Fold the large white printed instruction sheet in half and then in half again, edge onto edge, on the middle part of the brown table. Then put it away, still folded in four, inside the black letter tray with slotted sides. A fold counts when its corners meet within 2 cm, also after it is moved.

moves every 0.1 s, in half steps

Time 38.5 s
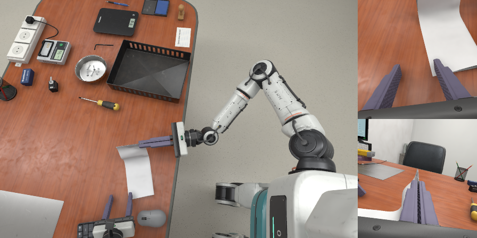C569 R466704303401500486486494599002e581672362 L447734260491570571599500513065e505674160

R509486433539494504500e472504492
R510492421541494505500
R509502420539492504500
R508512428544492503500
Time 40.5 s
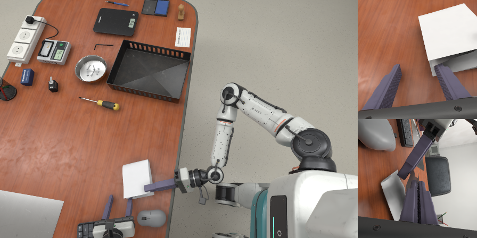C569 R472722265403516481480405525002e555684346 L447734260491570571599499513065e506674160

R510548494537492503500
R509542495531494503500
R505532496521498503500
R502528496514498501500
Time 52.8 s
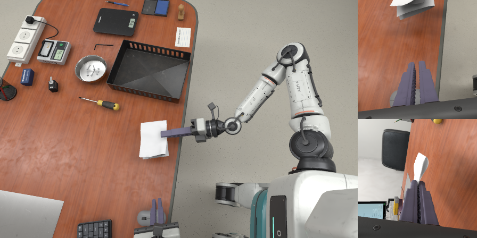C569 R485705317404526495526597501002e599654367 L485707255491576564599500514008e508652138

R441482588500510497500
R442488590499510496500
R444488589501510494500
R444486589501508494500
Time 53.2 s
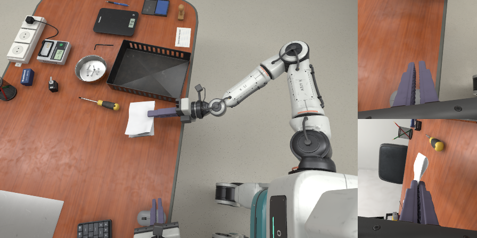C569 R473702337404529502529596499002e599653367 L485708255490576564599500514008e508652138

R444488589499508496500
R445490590499510496500
R446490592501512494500
R456492597501514494500
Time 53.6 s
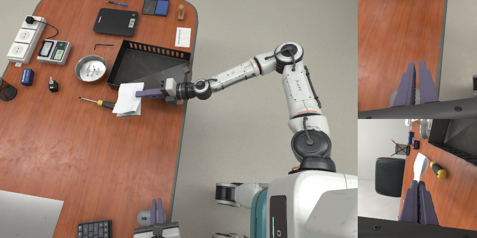C569 R460700358406533509533594497002e595654367 L485708255490576564599500514008e508652138

R468496602501518494500
R482502606498522494500
R493506610498526494500
R500508612499528493500e484496500
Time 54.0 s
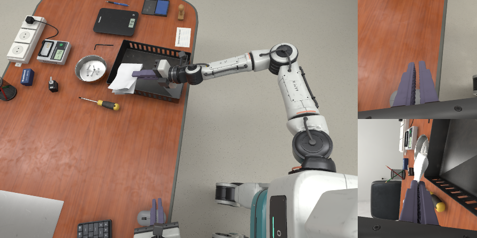C569 R457700381410537524536593490002e590655367 L485708255490576564599500514008e508652138

R505510613499528493500e479494499
R506512610499528496500
R506522607499528496500
R505546587499522496500
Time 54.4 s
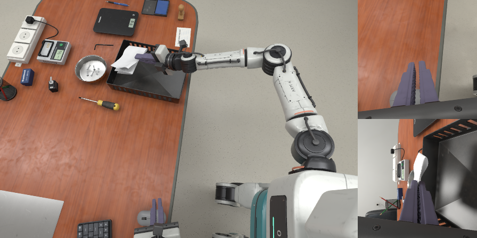C569 R458704405418541541536591481002e585655366 L485708255490576564599500515008e508652138

R503570560499516496500
R502572530
R501560507
R502534499
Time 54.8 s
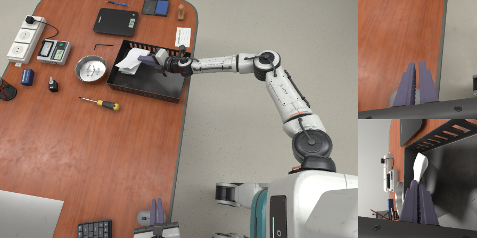C569 R458719411421542545537591479002e579662364 L485708255491576564599500514008e508652138

R502510499
hold
hold
R500500500
hold
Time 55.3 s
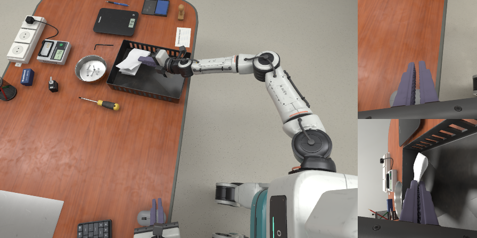C569 R458719411421542545537591479002e579662364 L485708255491576564599500514008e508652138

R500510500
R500526500
R500536500
R500540500
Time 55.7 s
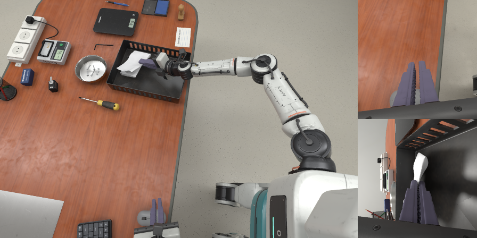C569 R458725411421542545537591479002e578665363 L485708255491576564599500514008e508652138

R500532500499500498528
R500514500498500494500
R502502499494502490500
R504498499490502482500
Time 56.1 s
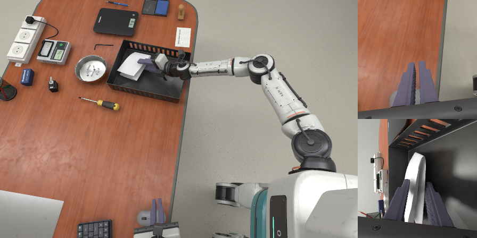C569 R458727411423546544540589477030e576665363 L485708255491576564599500514008e508652138

R518494493489500481500
R536484483491500486500
R546466477496500495500
R543430480504500507500
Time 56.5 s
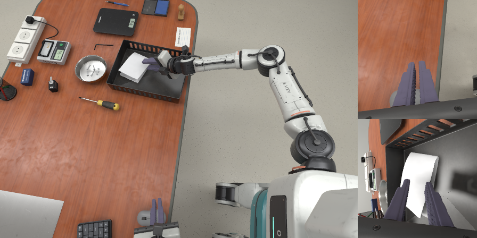C569 R465723408428556541548583472030e581656365 L485708255491576564599500514008e508652138

R536402483510500515500
R527390488511500519500
R516396492511498519500
R512414495508498516500
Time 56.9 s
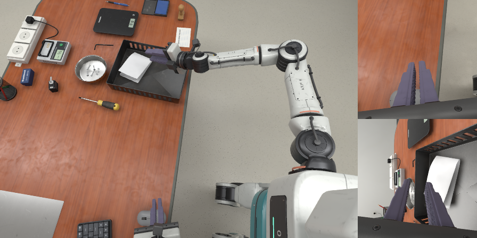C569 R471699405421541545536591480030e596652367 L485708255491576564599500514008e508652138

R507442496506500513500
R504474499
hold
hold
hold
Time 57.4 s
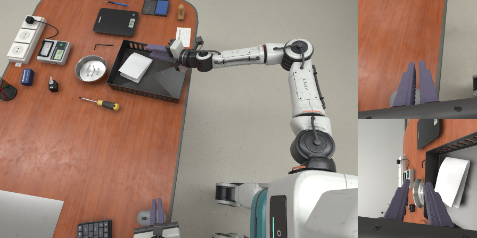C569 R472694404419537546532593481030e599650367 L485708255491576564599500514008e508652138

R491518508497496490500
R483538517492492481500
R478548521491490476500
R478552521490488475500
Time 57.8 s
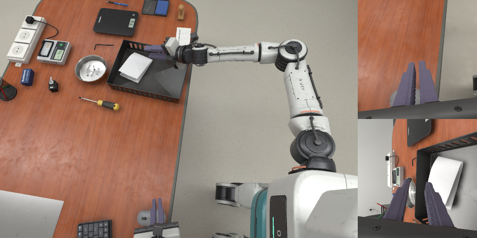C569 R469701408422549540544587479030e594652367 L485708255490576564599500514008e508652138

R477554522487486472500e438502497
R474556525487486469500
R472558523487486469500
R478556518488488473500
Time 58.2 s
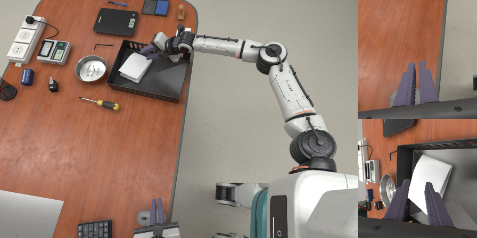C569 R464711412431566528562575477030e577653365 L485707255490576564599500515008e508652138

R484548516492490478500
R487544516495492481500
R492546509495494488500
R497546505
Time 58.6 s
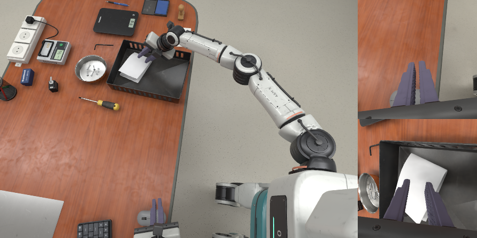C569 R460722415440578518575563477030e559658358 L485708255490576564599500515008e508652138

R502540506
R501530504502502499500
R500526503
R501528502
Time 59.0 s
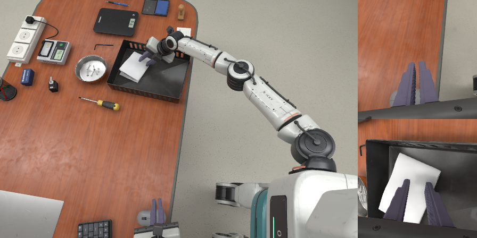C569 R460730416441579518575562477030e555663355 L485708255490576564599500514008e508652138

R501518502500500500500
R503514500
R502494499
R498472494
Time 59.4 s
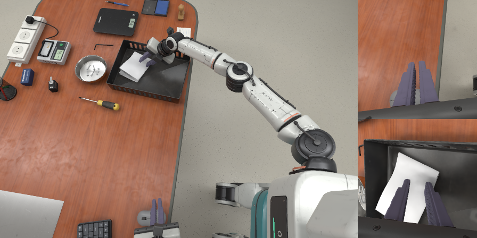C569 R460731415441579518575562477030e555663355 L485708255491576564599500514008e508652138

R484458472
R472460445
R471490441
R475518451e500494500
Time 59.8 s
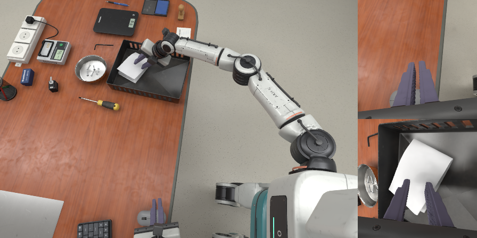C569 R456724406441579518575562477030e560658358 L485708255491576564599500514008e508652138

R486530470
R495526488
R500528497
R500528500
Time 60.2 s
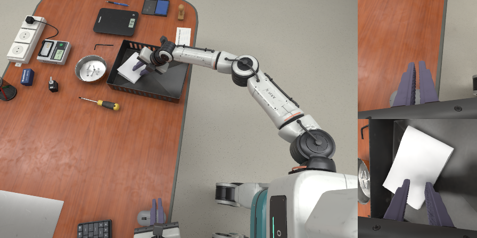C569 R454731402441579518575562477030e559660357 L485707255491576564599500514008e508652138

R500520500
R503512500
R502496499
R499476496
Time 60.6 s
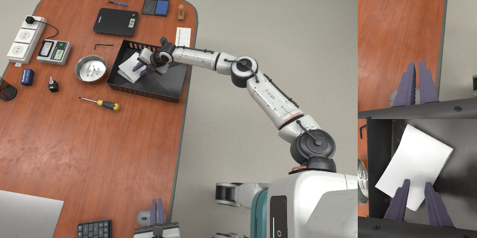C569 R454731402441578518575562477029e559660357 L485707255490576564599500514008e508652138

R489456481
R481452464 L500498500
R481486464
R488522476
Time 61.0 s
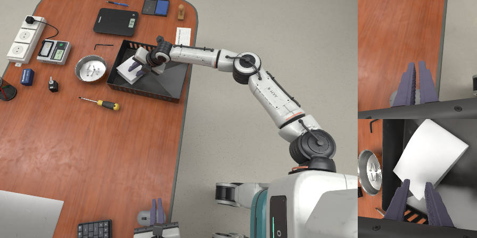C569 R450724396441579518575562477030e559656358 L485707255491576564599500514008e507652138

R494536487
R497530497
R500526500
R500526500
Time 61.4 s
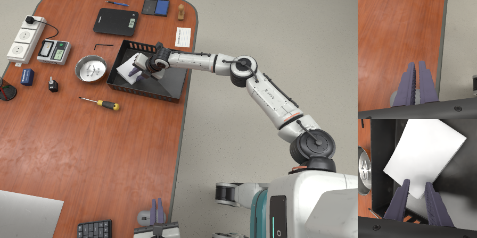C569 R450731395441579518576561477030e557659357 L485707255491576564599500514008e508652138

R500518500
R502512499
R503494500e503488503
R503470500e508474506
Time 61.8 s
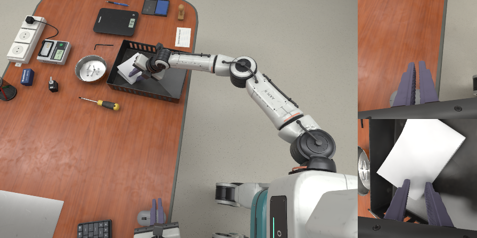C569 R450731395441579518575562477030e557659357 L485708255491576564599500514008e508652138

R508436504500500503500
R518412506502502506500
R530410511506506513500
R541414515507508520500
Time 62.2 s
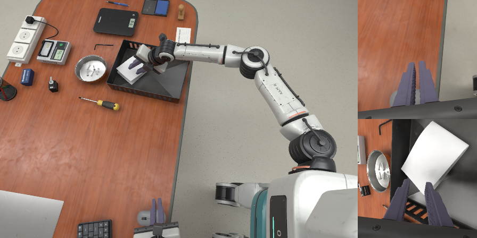C569 R453714396437575521572566477030e567652362 L485708255491576564599500514008e508652138

R548416517508508525500
R545418517508508525500
R537430513505508519500
R529448510504506515500
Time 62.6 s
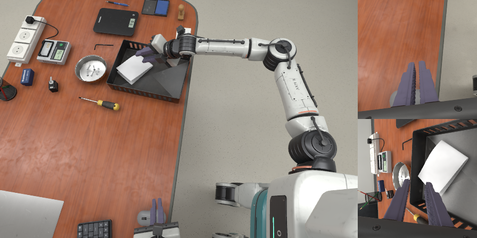C569 R462698399428563529559578477030e586649366 L485707255491576564599500514008e508652138

R517472504
hold
R498500501500500500500
hold
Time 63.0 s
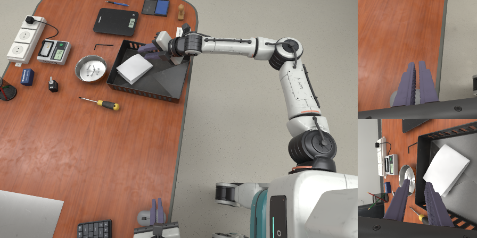C569 R465693400425559531554581477030e590649367 L485708255491576564599500514008e508652138

R500502500
R497508500
R487524500498502494500
R476542502494506490500
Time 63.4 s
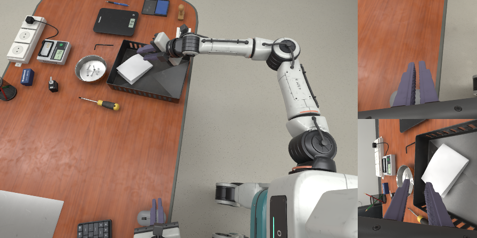C569 R464695401427560531555580476030e588649367 L485707255490576564599500514008e508652138

R462560501492510484500
R456574500491512479500e409504482
R453576500491512479500e402504473
R457572502492510481500
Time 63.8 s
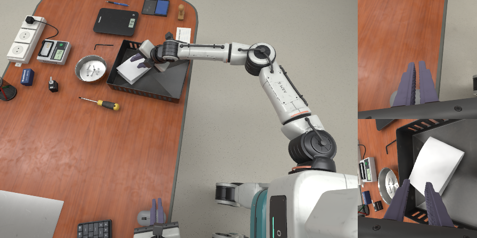C569 R454712401440573532565568465030e569650363 L485708255490576564599500515008e507652138

R464568501492508484500
R476564499495508488500
R487554497498504494500
R496544498
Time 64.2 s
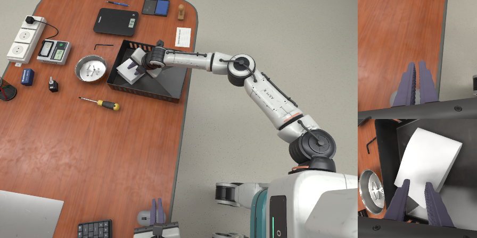C569 R449725400447579531568561460030e555655355 L485707255490576564599500514008e508652138

R500534500
R502528499
R500522500
R500518500
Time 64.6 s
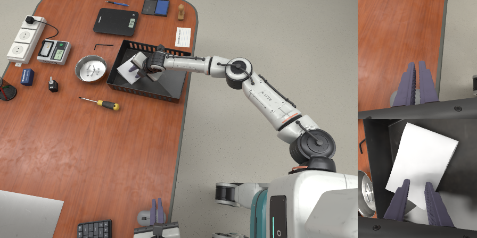C569 R449731400447579531568562460029e553659354 L485707255490576564599500514008e508652138

R500518500
R503520500
hold
hold
hold
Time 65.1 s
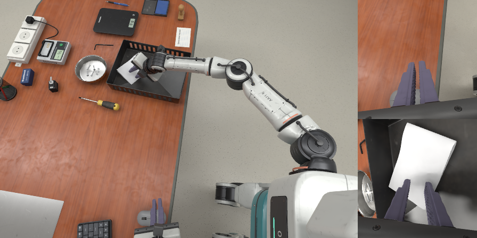C569 R449731400446578531567562460028e553659354 L485707255490576564599500514008e508652138

hold
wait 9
R501502502
R501478502
R500444500
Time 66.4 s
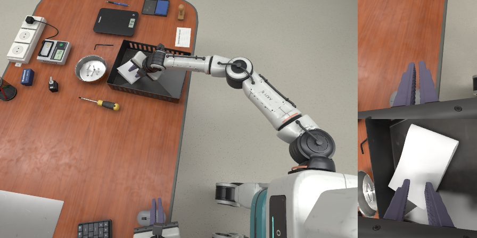C569 R449728400447579531568561460030e554658355 L485708255491576564599500514008e508652138

R504418499501500502500e521456516
R517416496504500507500e546456530
R530420493506500510500
R539424491509500514500
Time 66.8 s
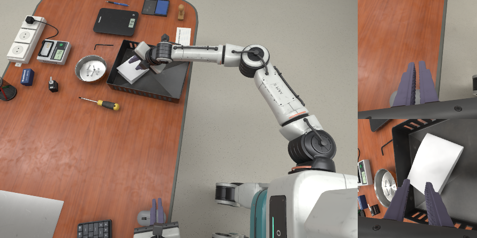C569 R454709399442574534564567463030e564650360 L485707255491576564599500514008e508652138

R539424488508500516500
R534438490506500513500
R523454494505500509500
R513478497
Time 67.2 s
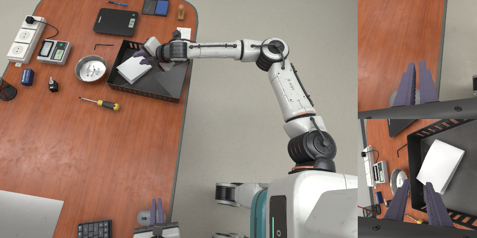C569 R461697397436567538558574466030e578648365 L485707255491576564599500514008e508652138

R504494499501500502500
hold
hold
R500502500
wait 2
R498502501
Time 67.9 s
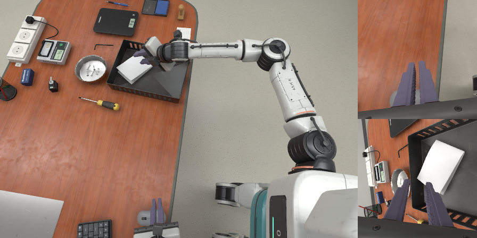C569 R461697397436567538557575466030e579648365 L485707255491576564599500514008e508652138

hold
hold
hold
hold
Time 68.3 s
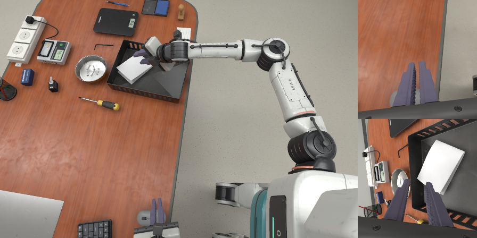C569 R461697397436567538557575466030e579648365 L485707255491576564599500514008e508652138

hold
hold
hold
hold
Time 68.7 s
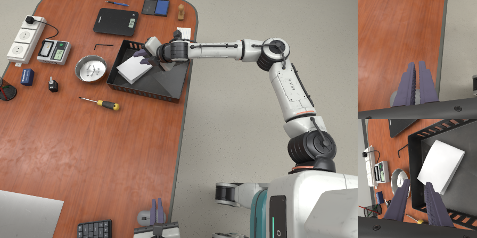C569 R461697397436567538557575466030e579648365 L485707255491576564599500514008e508652138

done
